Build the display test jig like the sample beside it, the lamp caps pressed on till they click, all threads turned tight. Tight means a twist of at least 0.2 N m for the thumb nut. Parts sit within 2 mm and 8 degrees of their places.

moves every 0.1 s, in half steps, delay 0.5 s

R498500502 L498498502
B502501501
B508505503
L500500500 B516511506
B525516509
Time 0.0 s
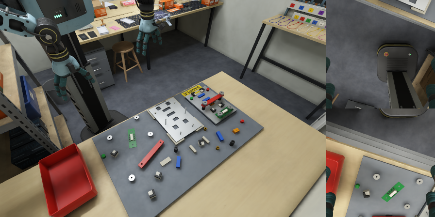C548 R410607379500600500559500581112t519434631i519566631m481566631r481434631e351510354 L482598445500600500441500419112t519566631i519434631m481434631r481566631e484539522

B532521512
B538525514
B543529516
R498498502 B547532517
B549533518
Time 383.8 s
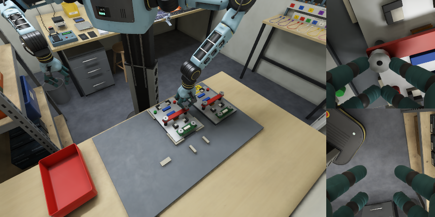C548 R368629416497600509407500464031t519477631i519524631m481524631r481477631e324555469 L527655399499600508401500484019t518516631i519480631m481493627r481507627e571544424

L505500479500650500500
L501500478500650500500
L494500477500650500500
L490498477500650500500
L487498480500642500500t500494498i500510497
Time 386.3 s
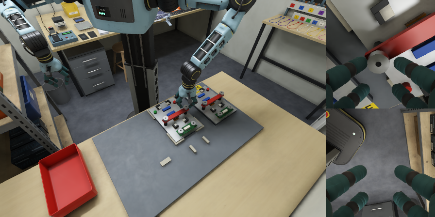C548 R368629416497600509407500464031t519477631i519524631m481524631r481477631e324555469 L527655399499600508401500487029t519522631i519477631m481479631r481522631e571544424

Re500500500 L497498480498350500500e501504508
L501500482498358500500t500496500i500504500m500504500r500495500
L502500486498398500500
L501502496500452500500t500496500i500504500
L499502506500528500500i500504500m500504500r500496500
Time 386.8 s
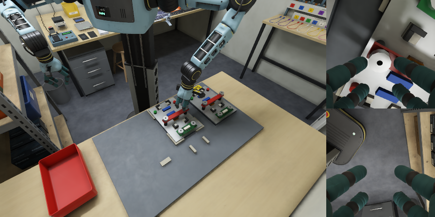C548 R369629416497600509407500464031t519477631i519524631m481524631r481477631e324555469 L523655396492600503465500406029t519522631i519477631m481478631r481522631e571544424

L498500514500588500500t500499500i500502500m500501500r500498500
L499500520500628500500t500496499i500507498m500505499r500494498
L504500524500642500500t500493498i500511496m500509497r500491496
L508500523500648500500t500493497i500512495m500510496r500490496
L511500520500650500500i500512496
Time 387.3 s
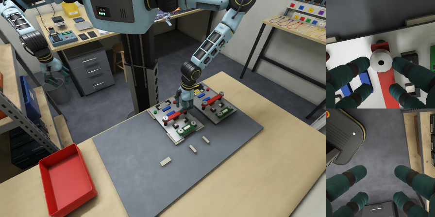C548 R369629416497600509407500464031t519477631i519524631m481524631r481477631e324555469 L523655393492600496537499407023t519519631i519480631m481482631r481518631e571545425

L515500516502650500500t500494498
L518498513500650500500
L519498507500650500500i500512496m500501500
L521498503500650500500
L520498497500650500500
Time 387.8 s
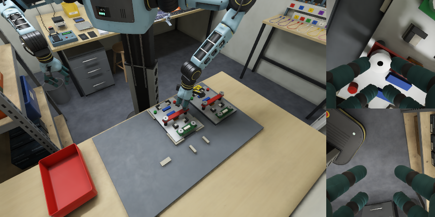C548 R368629416497600509407500464031t519477631i519524631m481524631r481477631e324555469 L524655397492600504449499414019t519518630i519482631m481491628r481509628e571545425

L519500493500650500500
L517500489500650500500
Re500498500 L514498484500650500500e501504504
L509498482500650500500
L505498479500650500500
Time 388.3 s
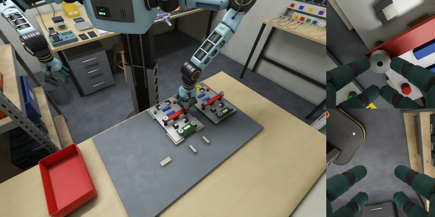C548 R369629416497600509407500464031t519477631i519524631m481524631r481477631e324555469 L528655399500600508400500505019t519517630i519482631m481492627r481507627e571544424

L499498478500652500500
L495498479500650500500
L489498480500650500500
L485498482500642500500t500495499i500509497
L486498490500602500500t500498499i500503499r500499500
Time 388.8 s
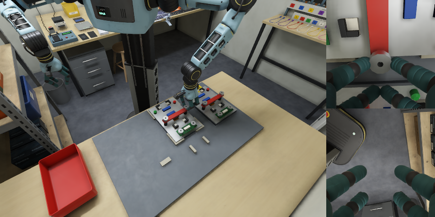C548 R369629416497600509407500464031t519477631i519524631m481524631r481477631e324555469 L532655397508600503458500591019t519518630i519482631m481492627r481507627e571545424

L489496498500556502500t500501500i500498500m500499500r500501500
L494496501t500503499i500496500m500497500r500503500
Lt500503500i500496500m500496500r500504500
hold
Li500499500m500496501r500504501
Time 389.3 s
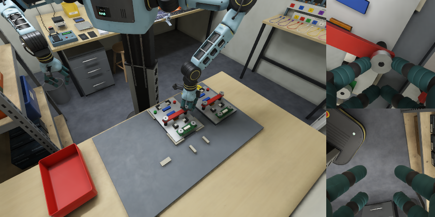C548 R369629416497600509407500464031t519477631i519524631m481524631r481477631e324555469 L532655392507600495558500581020t519519631i519483631m481492627r481507627e571544424

Li500499500m500493502r500508502
Lm500491503r500509503
L503500506498474500500m500492503r500509503
L506500511498428500500m500494502
L507500517500386500500m500496501r500504501
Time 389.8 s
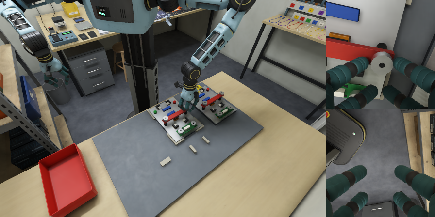C548 R368629416497600509407500464031t519477631i519524631m481524631r481477631e324555469 L531655391506600494570500571027t519522631i519478631m481489627r481511627e571544424

L507498521500364500500
L503498522500354500500
L499498522500352500500
L494500523500350500500
L489500522500350500500
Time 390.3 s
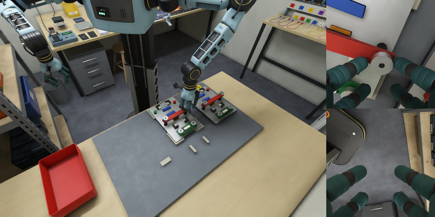C548 R369629416497600509407500464031t519477631i519524631m481524631r481477631e324555469 L532655392507600495552501585028t519522631i519478631m481480631r481520631e571544424

Re500498500 L487500520500350500500e501506506
Re501508504 L484500517500352500500
L481498511500352500500
L479498507500352500500
L478498501500350500500
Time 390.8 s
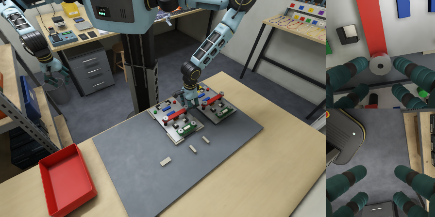C548 R369629416497600509407500464031t519477631i519524631m481524631r481477631e324555469 L532655397507600504451500587028t519522631i519478631m481478631r481522631e571544424

L477500498500350500500
L481500493500350500500
L482500489500350500500
L486498486500350500500
L489498483500352500500
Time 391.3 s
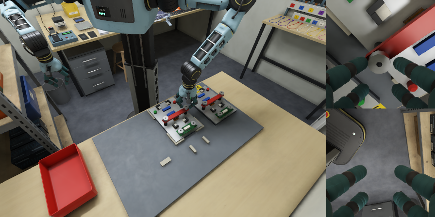C548 R369629416497600509407500464031t519477631i519524631m481524631r481477631e324556469 L528655399500600508400500498028t519522631i519478631m481478631r481522631e571545425

L493498481498352500500
L499500480498352500500
L501500484498376500500t500496500i500504500m500504500r500496500
L502502489500422502500
L500502502500490502500i500504500m500504500
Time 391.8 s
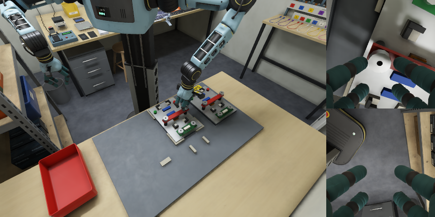C548 R369629416497600509407500464031t519477631i519524631m481524631r481477631e324556469 L524655396493600504455500410028t519522631i519478631m481478631r481522631e571545425

L498502512500560500500t500496500i500504500m500504500r500496500
L499500518500610500500t500499499i500503499m500503499r500497499
L499500522500636500500t500495499i500508498m500507498r500493498
Re500500500 L504500524500646500500t500492497i500512495m500511496r500489496e500504502
L507498521500650500500
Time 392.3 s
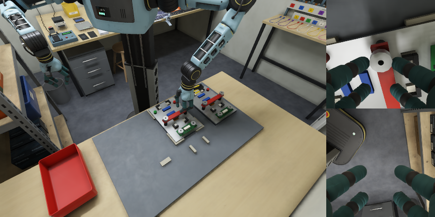C548 R369629416497600509407500464031t519477631i519524631m481524631r481477631e324556469 L524655393492600496537500407023t519519631i519480631m481481631r481519631e571545425

L513498518500650500500t500491497i500513495m500508497r500492497
L517498516500650500500t500492498
L520498511500650500500i500514496
L521498507500650500500
L520498501500650500500
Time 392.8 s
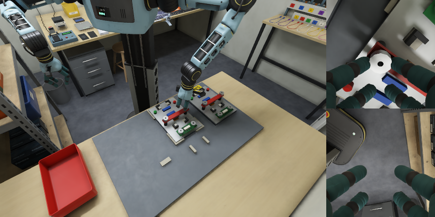C548 R369629416497600509407500464031t519477631i519524631m481524631r481477631e324556469 L524655396492600503458500409020t519517630i519482631m481489628r481511628e571545424

L520498497500650500500
L519500491500650500500
L516500487500650500500
L512500484500650500500
L507498481500650500500
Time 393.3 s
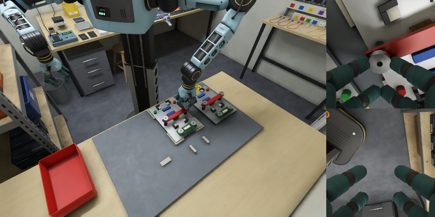C548 R368629416497600509407500464031t519477631i519524631m481524631r481477631e324556469 L528655399499600508400500495019t519517631i519481631m481493627r481507627e571545424

L503498479500650500500
L499500478500650500500
L493500479500650500500
Re500498500 L487500480500650500500e501504504
L485498484500624500500
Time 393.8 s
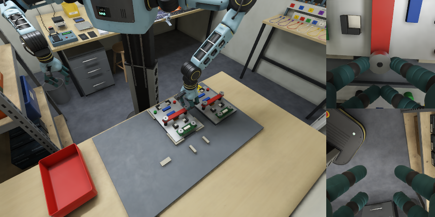C548 R369629416497600508407500464031t519477631i519524631m481524631r481477631e324556469 L532656397507600504448500586019t519517631i519481631m481493627r481507627e571544424

L489498492498578500500
hold
hold
L496500503500504502500
hold
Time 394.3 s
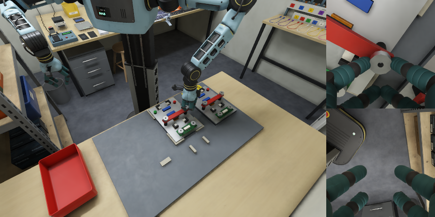C548 R369629416497600509407500464031t519477631i519524631m481524631r481477631e324556469 L532656392508600496551500586019t519518631i519482631m481493627r481507627e571544423

hold
hold
L494498503t500493498i500509497m500501500r500499500
L495496505500490500500t500498499i500503499
L500496510500450500500t500501500i500499500m500499500r500501500
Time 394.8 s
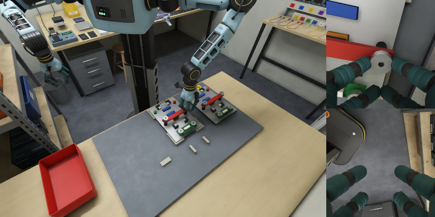C548 R369629416497600509407500464031t519477631i519524631m481524631r481477631e324556469 L531656391506600493570500571019t519518631i519483631m481493627r481507627e571545424

L502496516500404500500t500503500i500497500m500497500r500503500
L503498522498370500500t500504500i500495500m500495500r500505500
L503498522498356500500
L501500522500352500500m500494501r500506501
L499500520500358500500t500495500i500505500m500498504r500503504
L499500516500398500500i500505500m500498504r500503504
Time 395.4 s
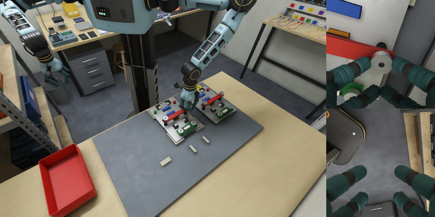C548 R369629416497600509407500464031t519477631i519524631m481524631r481477631e324556469 L532655392507600495560500580022t519520631i519482631m481492627r481508627e571545424

L498502511500444500500i500505500m500499503r500501503
Lt500499500i500501500m500503501r500497501
Lm500505500r500495500
Lr500495500
Lm500505500r500495500
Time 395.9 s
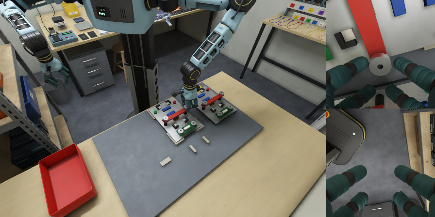C548 R368629416497600509407500464031t519477631i519524631m481524631r481477631e324556469 L532655396508600503464500593025t519521631i519479631m481486629r481514629e571545424

Lm500505500r500495500
Lm500505500r500495500
Lt500494498i500510497m500507497r500493497
Lt500483493i500526488m500522486r500478486
Lt500473486i500540476m500534473r500466473
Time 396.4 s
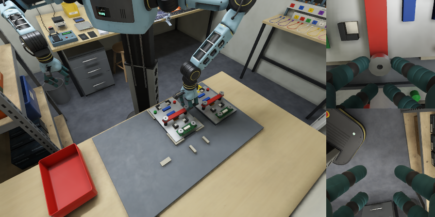C548 R368629416497600509407500464031t519477631i519524631m481524631r481477631e324556469 L531655397507600504449500586023t519519631i519480632m481490631r481510631e571545424

Lt500472484i500543471m500537469r500463469
Li500542472
hold
L503498504500508500500t500474486
L504498501500518500500
L506498499500538500500
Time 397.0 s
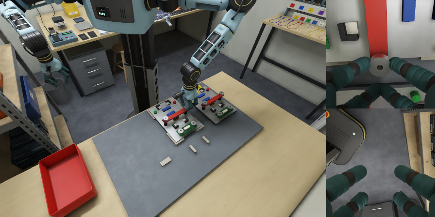C548 R368629416497600509407500464031t519477631i519524631m481524631r481477631e324556469 L531656397507600504450500586018t519516630i519482631m481495630r481505630e571545424

L505498495500556500500
L505498493500570500500
L505498491500572500500
L505498495500554500500
hold
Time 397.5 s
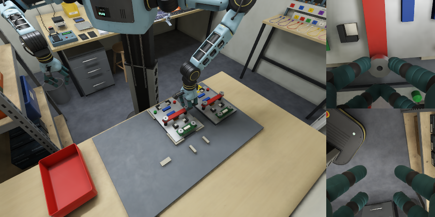C548 R368629416497600509407500464031t519477631i519524631m481524631r481477631e324555469 L531656396507600504453500588016t519515629i519483631m481496630r481505630e571545424

hold
hold
hold
L504496501t499480490i500533481m500529479r500471479
Lt500493497i500512495m500511494r500489494
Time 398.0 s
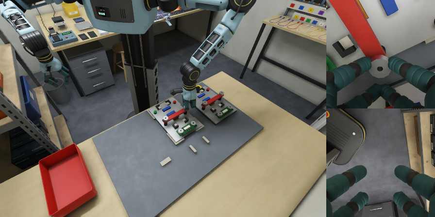C548 R368629416497600509407500464031t519477631i519524631m481524631r481477631e324555469 L532656395508600500494500600016t519515629i519483631m481496630r481505630e571545423

L504494499t500501500i500499500m500499500r500501500
Lt500503500i500497500m500497500r500503500
L502496500t500504500i500496500m500495500r500505500
Lt499509500i500492499m500485500r500515500
Lt499510501i500492500m500485501
Lt499506501i500497500r500512501
Lt500499501i500501501
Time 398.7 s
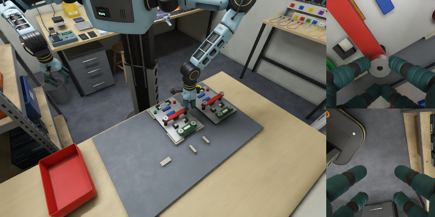C548 R368629416497600509407500464031t519477631i519524631m481524631r481477631e324556469 L532656395508600500499500600019t520516630i519482631m481494630r481506630e571545424

L500498502500494500500i500504500
L499498508500464500500t500500501i500501500m500500499r500499500
L498498512500432500500t500496499i500507498m500507498r500493498
L496500515500406500500t500499500i500501500m500501500r500499500
L494500515500402500500t500494498i500508498m500508498r500493498
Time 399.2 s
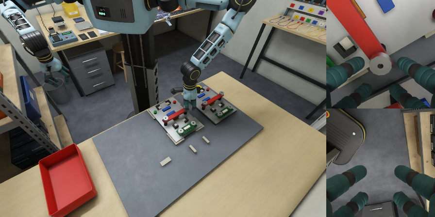C548 R369629416497600509407500464031t519477631i519524631m481524631r481477631e324556469 L532655395508600500499500600037t519527631i519473631m481480631r481520631e571544424

L496502511500428500500t500496500i500503501m500502501r500497501
L497502507500460500500i500503501m500503501
Lt500497501i500498501m500502501r500498501
Lt500497501m500503501r500496501
Lt500501500m500504500r500495500
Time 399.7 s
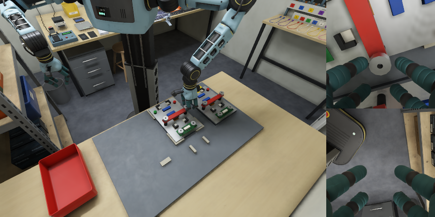C548 R369629416497600509407500464031t519477631i519524631m481524631r481477631e324556469 L532655396508600503469500595028t519523631i519479630m481481630r481519630e571544424

Lm500505500r500495500
Lm500505500r500495500
Lt500501500m500505500r500495500
Lm500505500r500495500
Lm500505500r500495500
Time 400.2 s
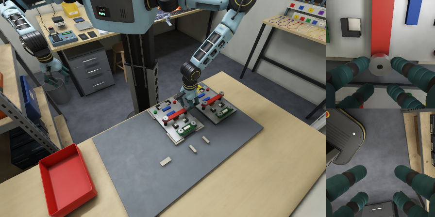C548 R368629416497600509407500464031t519477631i519524631m481524631r481477631e324556469 L531655397506600505440500580023t519519631i519479631m481485631r481515631e571545423

Lt500498500i500504499m500503499r500497499
Lt500486495i500522492m500519490r500481489
Lt500496500i500505500m500503500r500497500
Lt500498499i500504499m500505498r500495498
L500498502500508500500t500487495i500521491m500521488r500479488
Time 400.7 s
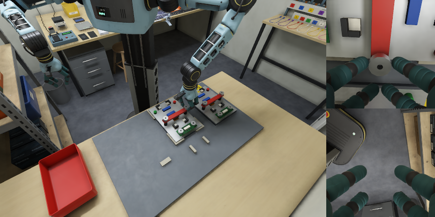C548 R369629416497600509407500464031t519477631i519524631m481524631r481477631e324556469 L531656397506600505440500580026t519520631i519478631m481491631r481508631e571545423

L502498502500516500500t500476488i500536479m500535474r500465474
L502500500500528500500t500472485i500541473m500539467r500461467
L502498498500534500500m500538468
L502498500500528500500
hold
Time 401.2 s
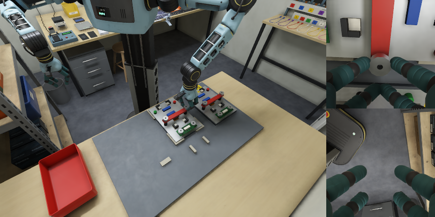C548 R369629416497600509407500464031t519477631i519524631m481524631r481477631e324556469 L531656397506600505440500580021t519518631i519481631m481493631r481506631e571545423

hold
hold
hold
L500498500498520500500
L501498496498540500500
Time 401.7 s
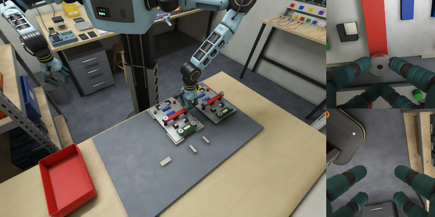C548 R369629416497600509407500464031t519477631i519524631m481524631r481477631e324556469 L532656396507600504455500589017t519516630i519483630m481495630r481504631e571545423

L501498494500554500500
L501498494500556500500
L501498496500542500500
L500498498
hold
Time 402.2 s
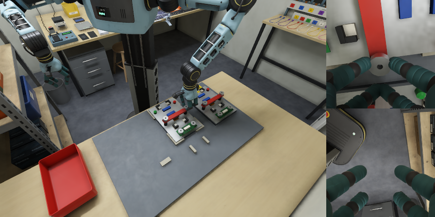C548 R369629416497600509407500464031t519477631i519524631m481524631r481477631e324556469 L532656396508600503459500591017t519516630i519483630m481495630r481504631e571545423

hold
hold
L499498496500534500500
L499498492500562500500
L499498492500558500500
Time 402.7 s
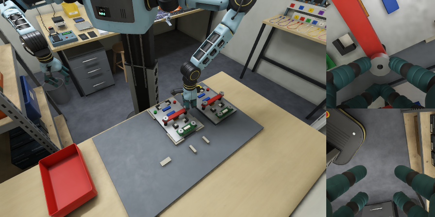C548 R369629416497600509407500464031t519477631i519524631m481524631r481477631e324556469 L532656395509600501490500600017t519516630i519483630m481495630r481504631e571544423

hold
L498498498500514500500
hold
hold
Li501540473
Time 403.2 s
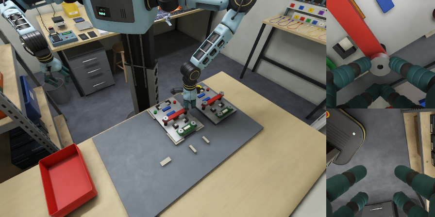C548 R369629416497600509407500464031t519477631i519524631m481524631r481477631e324556469 L532656394509600499506500600017t519516630i519483630m481495630r481504631e571544423

L498498498500514500500
L497498496500536500500
L497498494500542500500
L497498496500532500500
hold
